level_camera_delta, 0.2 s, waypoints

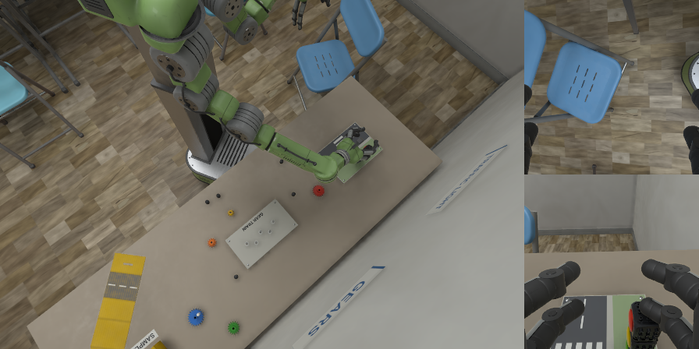R 412 998 445, 73 34 60, 64 -1 -77, 50, tips 18 -33 147, 18 33 147, -18 32 147, -18 -33 147. L 223 950 989, 33 94 -6, -78 23 -58, 126, tips 18 74 147, 18 -74 147, -18 -74 147, -18 74 147. Base. Camera 1163, 2 96 29, 100 -2 0

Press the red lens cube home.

R498512501500499501500t500500500i500501500m500501500r500500500 L500500500
